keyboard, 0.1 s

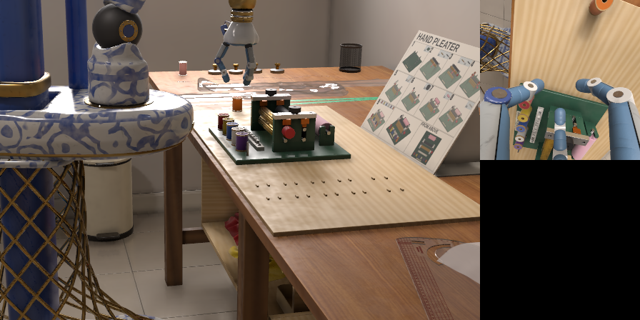R 7 404 2091, -2 100 -1, 100 2 0, 51, tips 0 -34 147, 29 17 146, -29 17 147. Base. Camera 1338, 1 29 96, 100 -2 0

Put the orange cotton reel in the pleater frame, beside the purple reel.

> a1 f4 w24 x1
